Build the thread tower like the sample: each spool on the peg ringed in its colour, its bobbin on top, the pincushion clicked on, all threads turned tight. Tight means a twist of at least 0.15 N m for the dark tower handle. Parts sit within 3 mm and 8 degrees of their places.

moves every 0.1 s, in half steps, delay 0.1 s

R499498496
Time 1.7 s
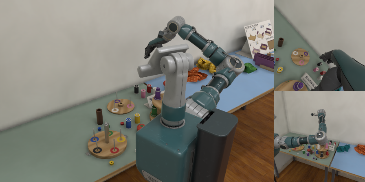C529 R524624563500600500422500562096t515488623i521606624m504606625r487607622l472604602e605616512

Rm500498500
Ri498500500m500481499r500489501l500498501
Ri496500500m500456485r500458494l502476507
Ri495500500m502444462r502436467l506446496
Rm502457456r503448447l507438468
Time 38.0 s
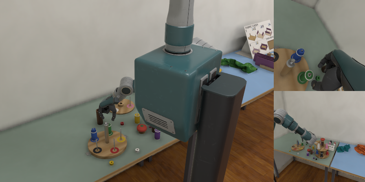C529 R461689521500600500406500533024t515520624i515574625m506544574r490540565l478540559e567636507

R497490519500568498500
R497492519502568498500e459532466
R497496519502568498500e451530467
R495500519502568500500e446528465
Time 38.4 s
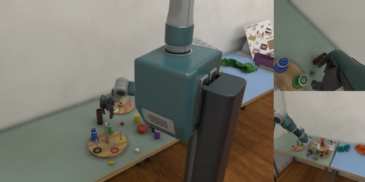C529 R460687525500600499433501574024t515520624i515574625m506544574r490540566l479539560e560643499

R494504517502568500500e440526464
R496510517502568498500e434520465
R496518517500568498500e430516466
R494526517500566498500e429510468
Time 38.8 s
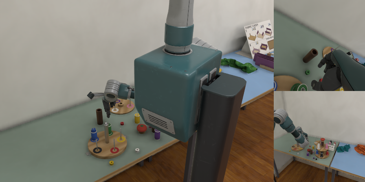C529 R460687530500600500475500597024t515520624i515574625m506544574r490540566l479539560e549649492

R494532517502566498500e427504470
R496538517502568498500
R496542517502568500500
R496544515500558500500
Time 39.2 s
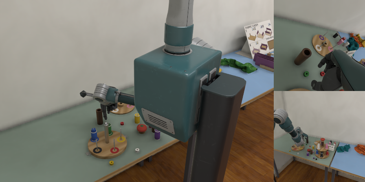C529 R459694534500600499523501597024t515520624i515574625m506544574r490540566l479539560e534650485

R499542510500538500500
R501532504502520498500
R502516500502508500500
hold
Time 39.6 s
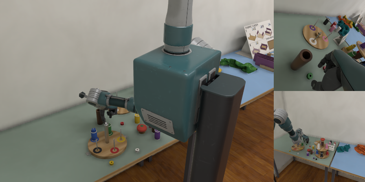C529 R459703537500600500552500586024t515520624i515574625m506544574r490540566l479539560e523648482

R501500496500500500500
hold
R500498498
hold
hold
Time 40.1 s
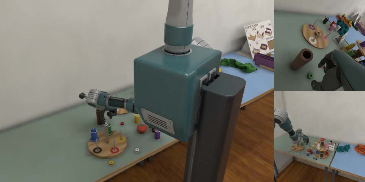C529 R459703537500600500553500585024t515520624i515574625m506544574r490540566l479539560e523648482

R500498498
hold
R500498498
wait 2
R502512498t500503500i500497500
R501526496t500504500m500500499
R501540496t500502500i500499500m500499500
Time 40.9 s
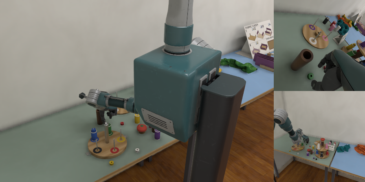C529 R458704537500600500552500585024t515520624i515574625m506544574r490540566l479539560e522648482

R499542496t500502500i500499500
R499536496t500506499i500494499m500500499r500501499l500500499
R499524496t500501500i500499500m500501500r500500501l500501500
R502512498t500506499i500495499m500500499r500500499l500500499
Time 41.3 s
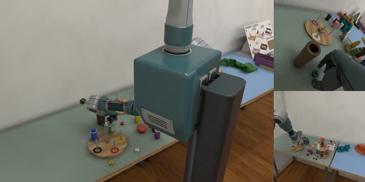C529 R458712537500600500553500585018t515524624i516571625m506543574r490540565l479539560e520647481

Rt499497501i499502501m500500501r500500501l500500501
Ri499502501
Rt499495501i499504501
Rt500501500i500500501
R502500498t500505500i500496500
R502498498t500506500
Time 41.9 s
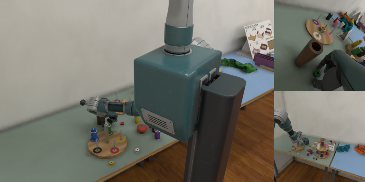C529 R458714537500600500552500585017t515524625i515569625m506543574r490540566l479539560e520647481

Rt500505500i500494500
R501498496t500505500i500495500
Rt500504500i500495500
Rt500505500i501494500
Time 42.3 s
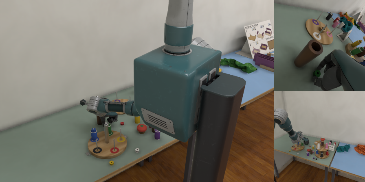C529 R458713537500600500553500585008t515531625i515564626m506543574r490540566l479539560e520647481

Rt500503499i500496499l500500499
Rt501507497i502492497m500500498r500500498l500500498
Rt501511496i502488496m500500497r500500497l501500497
Rt501512496
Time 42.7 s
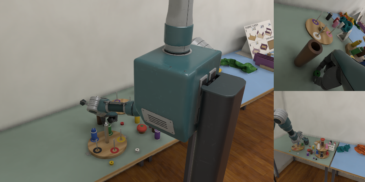C529 R459713537500600500553500585006t515532625i515562626m506543574r490540566l478539559e520647481

Rm500500497r500500497l501501497
R502494498m500500497r500500497
R501480496500498500500m500500497l501500498
R501460494500494500500m500500497r500500497l500500498
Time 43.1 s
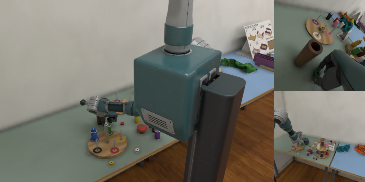C529 R458713537500600500552500585005t515533624i516561626m506544570r490540562l479540556e520648481

R502432486500482500500e536510511
R504410475500468500500m500500497r500501497l500500498e553512516
R507404465500452500500e567512518
R507408454500440500500t502511497m500500497r500501498l500501498e572510520
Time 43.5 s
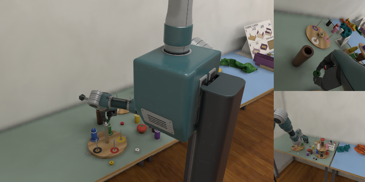C529 R459701534500600500541500591005t515533624i516561626m507544567r490540559l479540554e528650482

R509430448500434500500e576506521
R508452446500430500500e574500523
R509476448500430500500m500501498r499501499l500501499e572496524
R507492452498436500500
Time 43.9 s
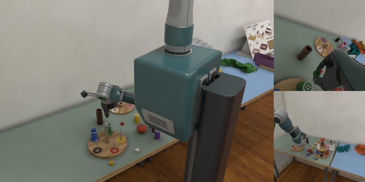C529 R460686525500600500497500600005t515533624i516561626m507544564r491541557l478541552e543651486

R505512467498456500500
R503524481500478500500r500502499
R501522492
hold
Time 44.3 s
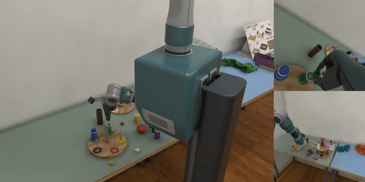C529 R462687518500600500465500594006t515533624i516561626m507545563r490542556l478542551e553651489

hold
hold
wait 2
R502504498
R501508496
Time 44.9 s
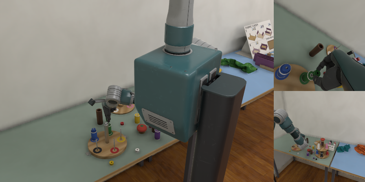C529 R462688518500600500465500594006t515533624i516561626m507545563r490543556l478542551e554651489

R499512496
R499512496
R500510498
R500510498
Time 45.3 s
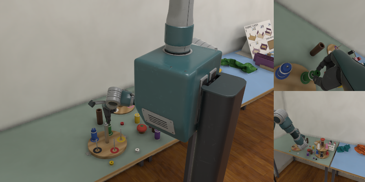C529 R462691518500600500465500594006t515533624i516561626m507545563r490543556l478542551e554651488

R500510498
R501512496
R501510496
R500510498
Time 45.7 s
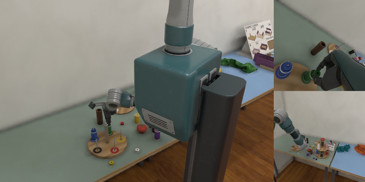C529 R462693518500600500465500594006t515533624i516561626m507545563r490543556l478542551e554651487

R500510498
R500508498
hold
hold
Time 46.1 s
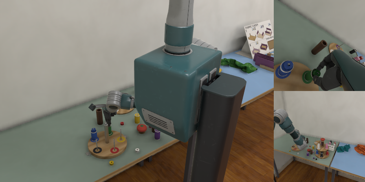C529 R462695518500600500465500594006t515533624i516561626m507545563r490543556l478542551e554652487

Rt501506499i501493498
R499498496t500501500i500499500
Rt500499500i500501500
Rt500499500i500502500
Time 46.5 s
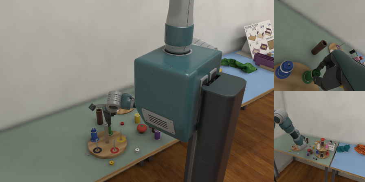C529 R462695518500600500465500594007t515532624i516562626m507545563r490543556l478542551e554652487

Rt500498500i500502500
Rt500498500i500503500
Rt500494500i500506500m500499503r500498502l500499502
Rt500495500m500499504r500499504l500499503
Ri499503500m500500506r500498507l501497504
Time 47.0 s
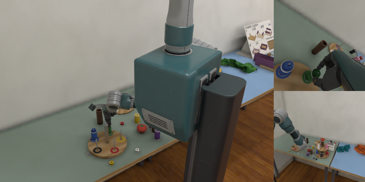C529 R462695518500600500465500594012t515528624i516566626m507545563r490543556l478541551e554652487

R501500496m500500506l501499505
Rm500500506r500500504
Rm499500505r500500502l500500503
Rm499499503r500500502
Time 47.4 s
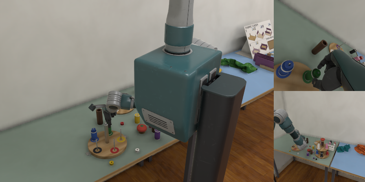C529 R462695517500600500465500594017t515525624i515569626m507544570r490541563l479539557e554652487

Rm500500502l500500502
R502490498500498500500t500495500i500504500
R502474500t500493500i500506500r500499501
R514458510500492500500
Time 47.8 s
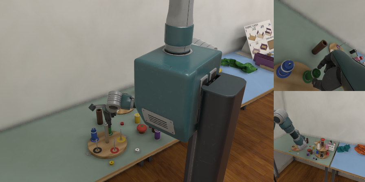C529 R462695517500600500464500593018t515524624i515570626m506543574r490541565l478539559e554652487

R532452524500482500500r500499501e543474542
R550460537500472500500
R559480544500466500500
R561496546500464500500
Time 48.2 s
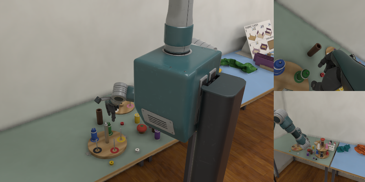C529 R467686522500600500454500589026t515518624i515575626m507544574r490540566l478539559e562647494

R561500546500462500500
R561500546500462500500
R561502546498464500500
R561502546498464500500
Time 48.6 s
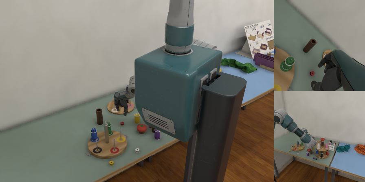C529 R480686532501600500431500573027t515518624i515575626m507544574r490540566l478539559e580635502

R561500546500464502500
R559508544500464502500
R557522542500466500500
R545534534500474500500
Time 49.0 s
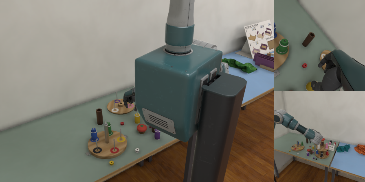C529 R493687542500600500415500552027t515518624i515575626m507544574r490540566l478539559e592620510

R527538518500486500500
R511530504500494500500
R502514498
hold
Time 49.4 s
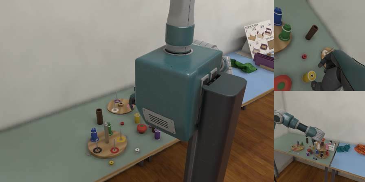C529 R499694547500600500409500541027t515518624i515575626m507544574r490540566l478539559e593615512

hold
R502512498
R502528498
R499540496
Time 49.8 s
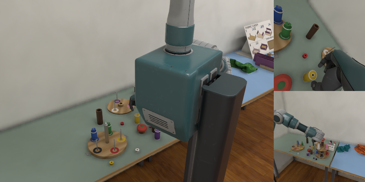C529 R500696547500600500409500541027t515518624i515575626m507544574r490540566l478539559e593616512

R499542496
R499536496
R500524498
R502510498
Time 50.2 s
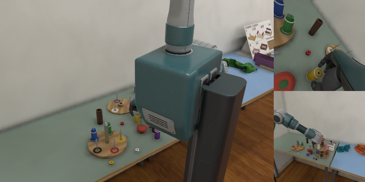C529 R499704547500600500409500541027t515518624i515575626m507544574r490540566l478539559e591621510

hold
R501500496
hold
Rt500504500i500495500
Rt500506500i500493500
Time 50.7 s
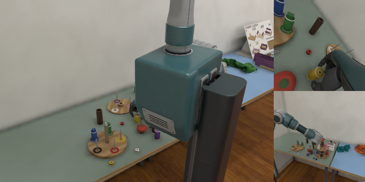C529 R499706547500600500409500541027t515518624i515575626m507544574r490540566l478539559e590621509

Rt500506500
Rt500505500i500493500
Rt500504500i500493500
Rt500504500i500493500
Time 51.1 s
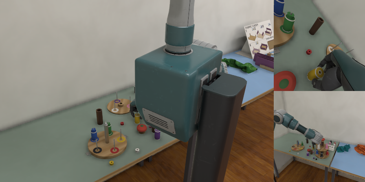C529 R499706547500600500409500541016t515525624i515567626m507544574r490540566l478539559e590621509

Rt500501500i500496499
Rt500506499i501492498m500500499r500500499l501500499
Rt501511497i502488496m500500497r500500497l501500497
Rt501515496i502487496
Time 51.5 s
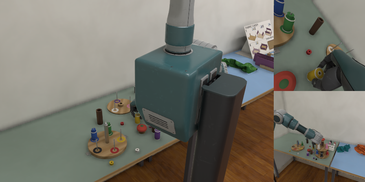C529 R499706547500600500409500541015t515524625i515564626m507544574r490540565l479539559e590621509

R499496496m500500497r500500497
R497482494t501515496i502486496m500500497r500500497l500500498
R496464488m500500497l500500498
R487444468t501514497m500500497r500500497l500500498
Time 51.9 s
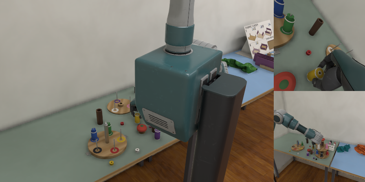C529 R499703547500600500409500541013t515526624i515564626m507544570r490540562l479540556e590621509

R476432445m500500497r500500497l500501498
R465432426
R459438417m500500497r500501498l500501498
R457444411
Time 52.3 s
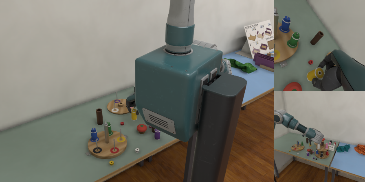C529 R494690536500600500409500541013t515526624i515564626m507544566r490540559l479540553e593618509

R456446409m500500497r500501498l500501498
R456450407
R456456407
R462470419m500501499r499502499
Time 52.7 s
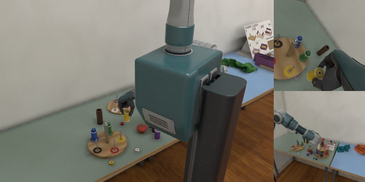C529 R485680517500600500409500541013t515526624i515564626m507544563r491541557l478542551e590624507

R468484434
R481508456
R491522477
R499522492
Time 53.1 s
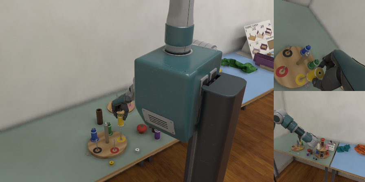C529 R479678506500600500409500541014t515526624i515564626m507545562r490542556l478542551e584633503

R499508496
hold
hold
R498506498
R496514499
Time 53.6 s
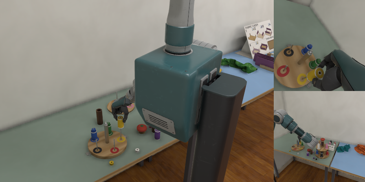C529 R479680505500600500409500541014t515526624i515564626m507545562r490543556l478542551e584634502

R498522498
R500528498
R501544496
R501558496
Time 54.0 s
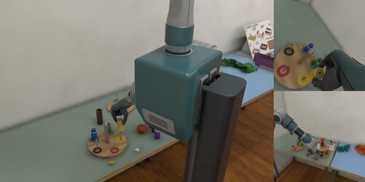C529 R478685506500600500409500541014t515526624i515564626m507545562r490543556l478542551e583635501

R499566496e500512486
R500562498
R500546498
R502528498
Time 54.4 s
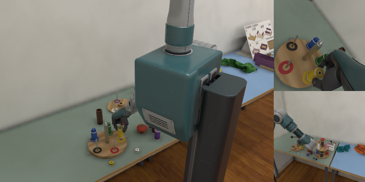C529 R478698505501600500409501541014t515526624i515564626m507545562r490543556l478542551e582638497

R502512498
hold
hold
Rt500507498i501493498
R499498496t500499500i500499500
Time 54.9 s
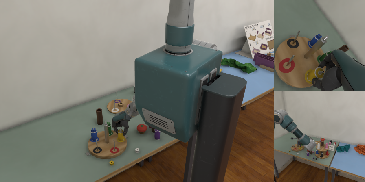C529 R478701506500600500409500541015t515525624i515564626m507545562r490543556l478542551e582639496

Ri500501500
Rt500499500i500502500
Rt500499500i500502500
Rt500497500i500503500
Rt500493500i500508500m500499504r500500503l500499501
Rt500495500m500499506r500499504l501498505
Rt500498500r500498507l500499504
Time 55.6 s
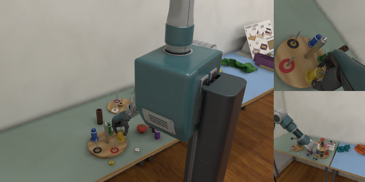C529 R478701505500600500409500541023t515520625i515571626m507544564r490542557l478541552e582639496

R500492498t500501500m499500506l500499503
R500478498m499500506r500501503l500500502
R499460496r500500502
R499446490500496500500i500499500r500500502l501500502
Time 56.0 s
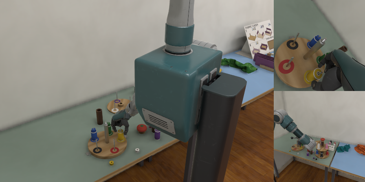C529 R478698505500600500409500541025t515519624i515575626m506544572r490541563l478540556e582639497

R496442474500492500500r500499503
R490452445500484500500i500499499m500500501r500500502l500500502
R484468417500478500500r500500501
R479486402500472500500l500500501
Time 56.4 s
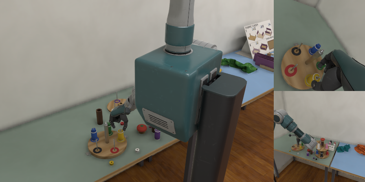C529 R477688498500600500406500534024t515519624i515574625m506544574r490541566l478540558e582637499

R479506398500472500500
R480530404500472500500
R483548412500474500500l501499501
R484558421500478500500
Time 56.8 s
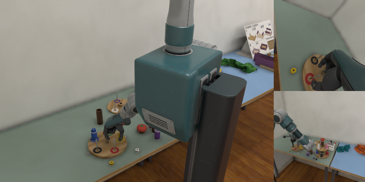C529 R472691478500600500401500514024t515519624i515574625m506544574r490541566l478540559e577642495

R488556435500482500500
R492546459500488500500
R497532478
R499516492
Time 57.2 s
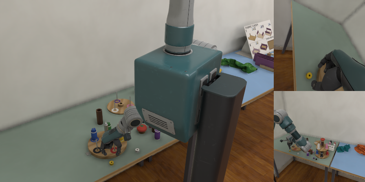C529 R470702467501600500400501503024t515519624i515574625m506544574r490541566l479539560e573647489

hold
hold
R502514498t500502500
R502528498i500499500
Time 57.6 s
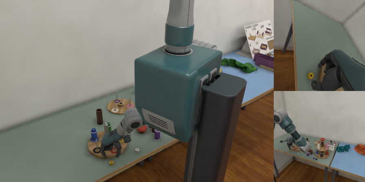C529 R470703467501600500400501503024t515519624i515574625m506544574r490541566l479539560e573648488

R502542498t501507499i501495500m500500499r500500499l500500499
R500544498t500502500i500497500m500500501r500499500l500501500
R500538498t500504499i500497500m500500499l500500499
R500524498t499499500i499500500m500500501l500500501
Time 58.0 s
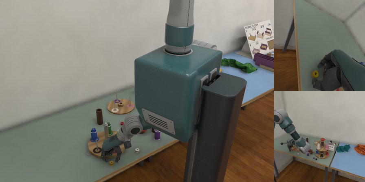C529 R470712467501600500400501503018t515524624i516571625m506543574r490540566l479539559e573649486

R502512498t500503500i500497500m500500499r500500499l501500500
Rt500498500i499500500m500500501r500501500
R502502498500500500500
Rt500498500
Rt500502500i500498500
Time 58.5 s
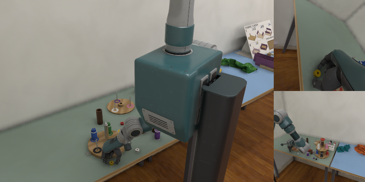C529 R470714467500600500400500503019t515523624i515570625m506543574r490540566l479539559e573649485

Rt500504500i500496500
hold
Rt500503500i500496500
Rt500503500i500495500
hold
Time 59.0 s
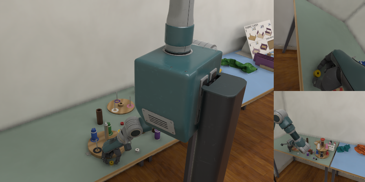C529 R470714467500600500400500503013t515528624i515568625m506543574r490541566l479539559e573649485

Rt500503501i501494500
Ri501494500
Rt500503500i501494500
Rt500505500i501494500
Rt500502499i500497499
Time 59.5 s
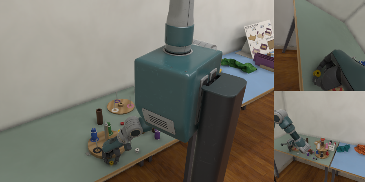C529 R470714467500600500400500503008t515530625i515564626m506543575r490541566l479539559e573649485

Rt500506499i501493498m500500499r500500499l500500499
Rt500509497i501489496m500500497r500500497l500500498
Rt501512496i502487496l500500497
R502500498m500500497r500500497
